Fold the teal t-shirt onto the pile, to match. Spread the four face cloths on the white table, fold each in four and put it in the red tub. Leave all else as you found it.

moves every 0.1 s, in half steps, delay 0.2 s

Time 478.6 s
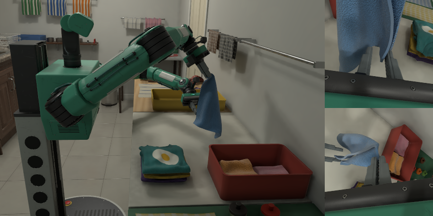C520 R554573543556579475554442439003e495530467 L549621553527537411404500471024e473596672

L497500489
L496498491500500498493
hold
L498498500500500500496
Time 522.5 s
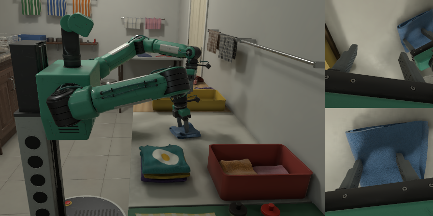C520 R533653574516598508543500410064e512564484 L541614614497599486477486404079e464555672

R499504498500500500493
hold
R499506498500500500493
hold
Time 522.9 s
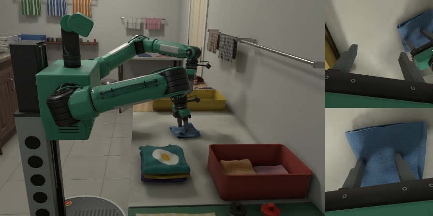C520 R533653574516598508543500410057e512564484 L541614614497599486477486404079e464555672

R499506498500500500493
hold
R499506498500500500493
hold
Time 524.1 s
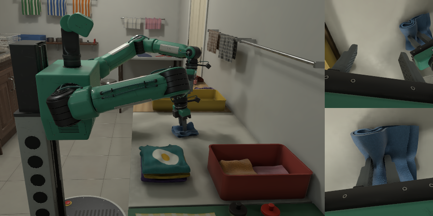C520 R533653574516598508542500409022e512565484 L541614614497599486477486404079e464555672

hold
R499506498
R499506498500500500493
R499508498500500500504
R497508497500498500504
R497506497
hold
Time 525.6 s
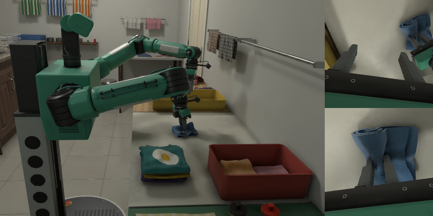C520 R533653574516598508543500410018e512564484 L541614614497599486477486404079e464555672

R510454486500502500500
R511436480500502500504
R515428473500504500500
R518430470500504500500
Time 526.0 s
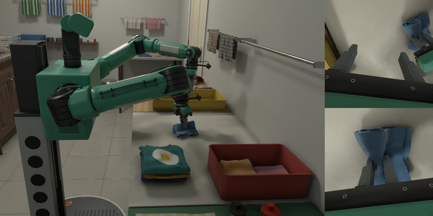C520 R535646572516598507542500409017e511560481 L541614614497599486477486404079e464555672

R521436466498504500500
R522444460498506500500
R526448455498508500500
R527450449497506497500
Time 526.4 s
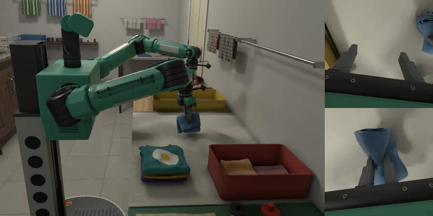C520 R539632566516599506539499408017e509554474 L541614614497599486477486404079e464555672

R529450443497506497500
R530454438497508497500e487478462
R534456432497508497500e485480461
R536460431497508497500
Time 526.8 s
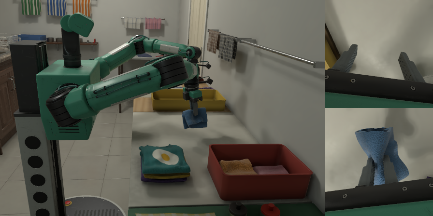C520 R545622555517598504535498406017e506550465 L541614614497599486477486404079e464555672

R537464429497508497500
R537468427496508499500
R537474427496506499500
R539480429497506497500
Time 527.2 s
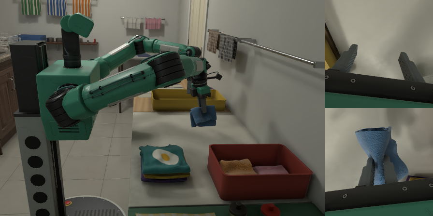C520 R553614540519598501530495405017e503547455 L541614614497599486477486404079e464556672

R540488432495508497500
R540492434495508497500
R540494434497506497500
R542494434497506497500e495504480
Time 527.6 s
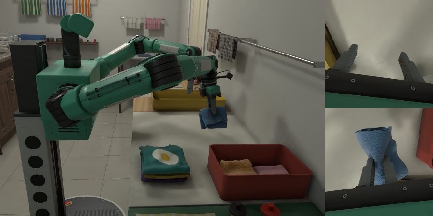C520 R562611526520598497526492404017e501548448 L541614614497599486477486404079e464556672

R543494435495506497500
R543494435495506497500
R544496433497506497500
R546498431497508497500
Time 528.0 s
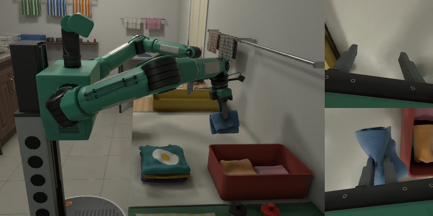C520 R571610512521597494523489403017e500549443 L541614614497599486477486404079e464556672

R548496432495508497500
R545496435495506497500
R545496435495506497500
R545498435495506497500
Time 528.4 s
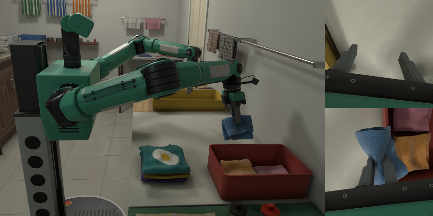C520 R582609498522597491518486403017e500552440 L541614614497599486477486404079e464556672

R545498437495506497500
R544500439494506499500e511512513
R544506439494504499500e513514516
R544514441495504497500e514518516
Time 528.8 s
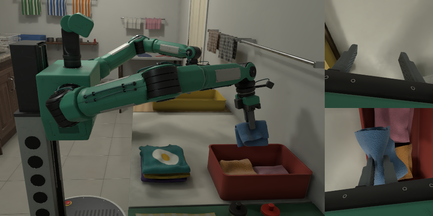C520 R592609484523596487515483403017e501554440 L541614614497599486477486404079e464555672

R544522441495504497500
R543528443492504498500
R542532447
R539530452495502497500
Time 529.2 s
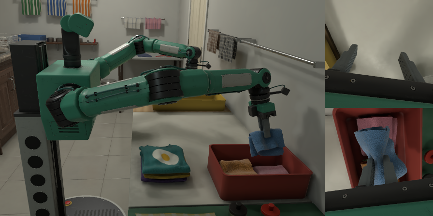C520 R602613471524596483512480403017e504559442 L541614614497599486477486404079e464555672

R529524460495502497500
R518518471494502499500
R508508485
hold
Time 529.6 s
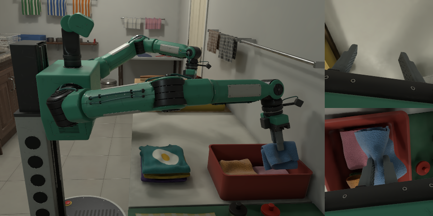C520 R609620462524595479511476403017e507564445 L541614614497599486477486404079e464555672

R498496500
hold
hold
hold
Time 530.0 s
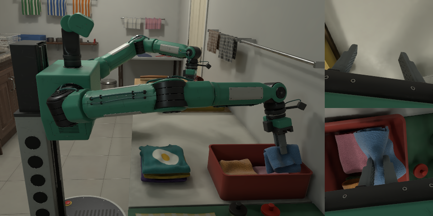C520 R610621461524595479511475404017e507565446 L541614614497599486477486404079e464555672

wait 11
R498506501
R498514501500502498500
R499524504
R499530504502502499500
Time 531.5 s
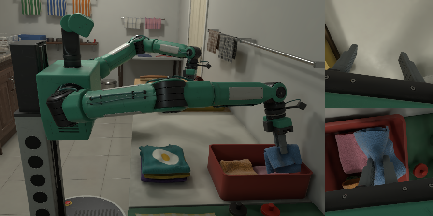C520 R610622461524595479511476404017e507565446 L541614614497599486477486404079e464555672

R500536508
R499538506504500499500
R498538508510500502500
R498536508514502503500
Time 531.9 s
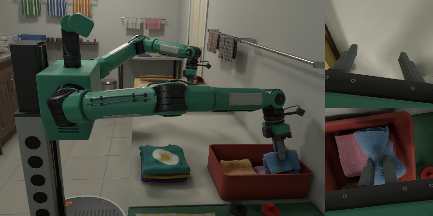C520 R611629462525595480510477403017e508569445 L541614614497599486477486404079e464555672

R497530512517502504500
R497522514522502503500
R497514514522500503504
R495508513517500504500
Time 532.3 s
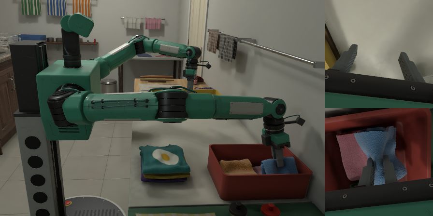C520 R611636465522597491510488401017e509575445 L541614614497599486477486404079e464555672

R496502507510500502500
hold
hold
hold
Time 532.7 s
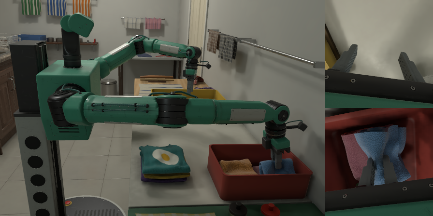C520 R611638467520598500510498401016e509577445 L541614614497599486477486404079e464555672

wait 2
R494496509502500500540
R492494516504500501540
R493490519504498501540
R494486517502498500524
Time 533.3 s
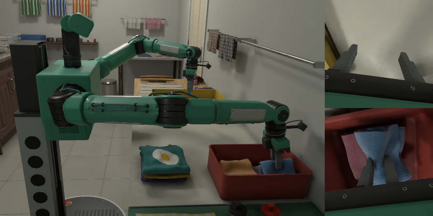C520 R610638468519598501510499401041e509576444 L541614614497599486477486404079e464555672

R495474513
R494460507
R489444503
R485440500
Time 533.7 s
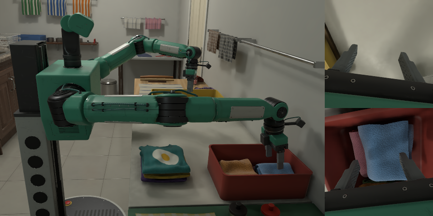C520 R610634471519598502511500401076e509574445 L541614614497599486477486404079e464555672

R490456499
hold
hold
hold
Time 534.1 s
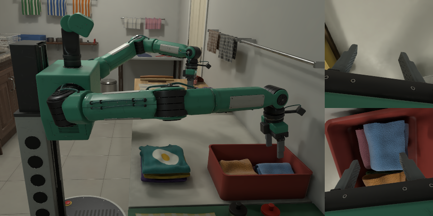C520 R608625471519598502511500401076e508570444 L541613614497599486477486404079e464555672

R490482498500500500524
R482464497
R472448495500502502500
R465442493
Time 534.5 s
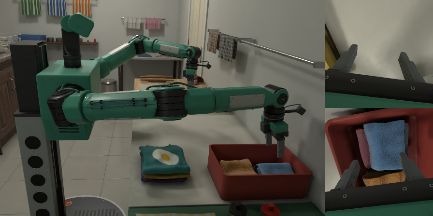C520 R608623471519598502511500401091e507568442 L541614614497599486477486404079e464555672

R455440491500500502500e478464472
R447442489501500504500e473462468
R441446489
R437450488
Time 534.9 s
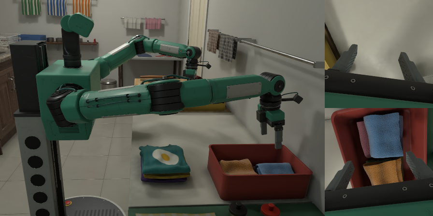C520 R600611470517598502510500401100e501560435 L541614614497599486477486404079e464555672

R429454486500500502500
R425458485499500504500
R425466487
R427474488
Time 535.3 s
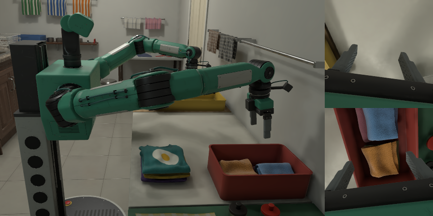C520 R586601467516599502510500401100e492554424 L541614614497599486477486404079e464555672

R437482488500500502500
R452488492
R474494497
R490496499501500502500
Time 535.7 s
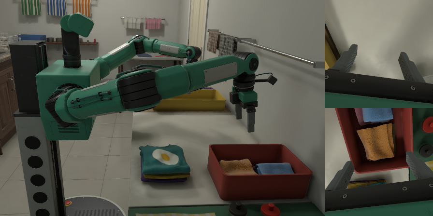C520 R572596464515599501510500401100e484553415 L541613614497599486477486404079e464555672

hold
hold
R514504503498500500493
R531510508
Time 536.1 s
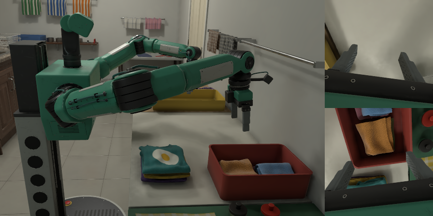C520 R570596464514599502510501401100e484553414 L541614614497599486477486404079e464555672

R550518515
R562524518500498498493e543508550
R566532517501498496500
R566536517501500496493
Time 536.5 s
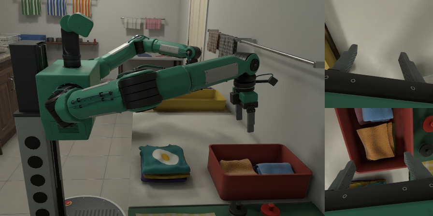C520 R578599466514599501510500401086e491554422 L541614614497599486477486404079e464555672

R564542516
R562546516499500496493
R558550515
R554554514499500496493
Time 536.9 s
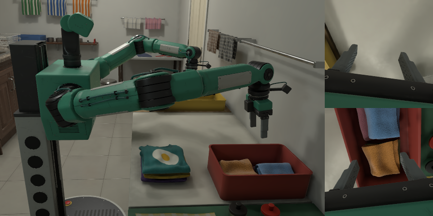C520 R593607470515599502511500401072e500559432 L541614614497599486477486404079e464555672

R550560513
R547566512501500496493
R539570510
R530572505501500496493
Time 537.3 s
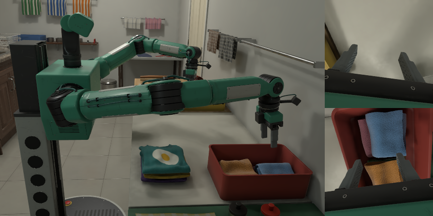C520 R605620473517599501511500401058e507568443 L541614614497599486477486404079e464555672

R516570502
R506566500500500498495
R502554500
R500540500
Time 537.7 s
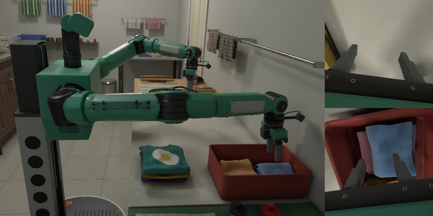C520 R611635474518598502511500401046e510576448 L541614614497599486477486404079e464555672

R498520500
hold
hold
hold
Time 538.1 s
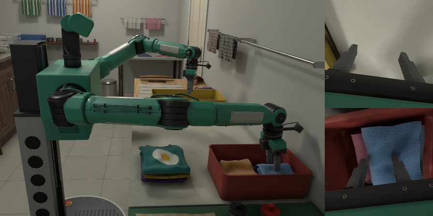C520 R611643474519598502511500401046e511580448 L541614614497599486477486404079e464555672

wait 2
R496502501500500500493
R496504501500502500500
hold
R498500500
R498500501
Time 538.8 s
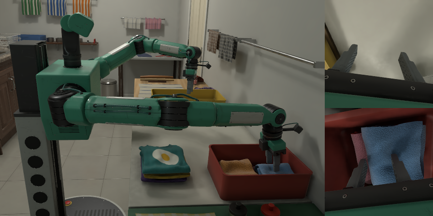C520 R611644474519598502510500401046e511580448 L541614614497599486477486404079e464555672

R497498503500500500493
hold
R496498499500500500493
R496498499
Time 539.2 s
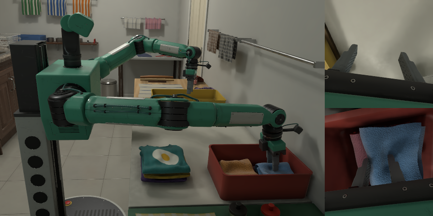C520 R611644474519598502510500401033e511580448 L541614614497599486477486404079e464555672

R496498499500500500493
hold
R498498500500500500493
hold
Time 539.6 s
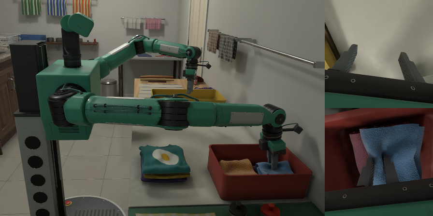C520 R611644474519598502510500401020e511580448 L541614614497599486477486404079e464555672

R498500501500500500495
hold
R496498499500500498496
R496496499
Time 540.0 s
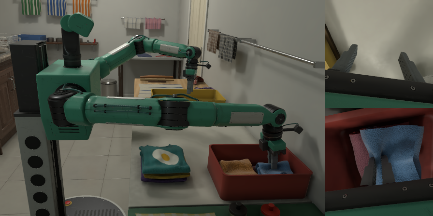C520 R611644474518598502510500401011e511580449 L541614614497599486477486404079e464555672

R497490497500498498496
R495484495500498500504
R494476490
R495470486
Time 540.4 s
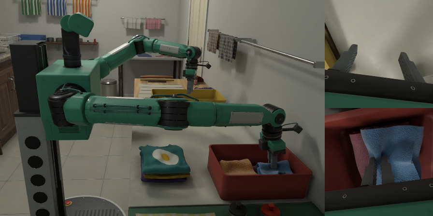C520 R611643474519598502511500401010e510579447 L541614614497599486477486404079e464555672

R496466484
R496468484
R497474489
R498480491
